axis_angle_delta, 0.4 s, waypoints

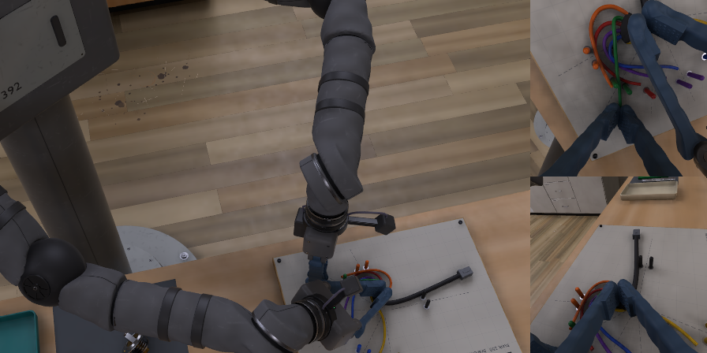R 686 191 26, 15 84 -51, 98 -18 0, 0. L 590 144 13, 9 -15 -98, 49 -85 17, 0. Camera 934 -303 1160, -40 39 -83, 71 71 -1

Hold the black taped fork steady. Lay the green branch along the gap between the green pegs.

right position: 0.0 -0.1 -0.3; rotation: -0.67 0.68 -0.29 0.3; gripper: 0.0
left position: -0.8 0.8 -0.1; rotation: 0.18 0.06 -0.98 9.1
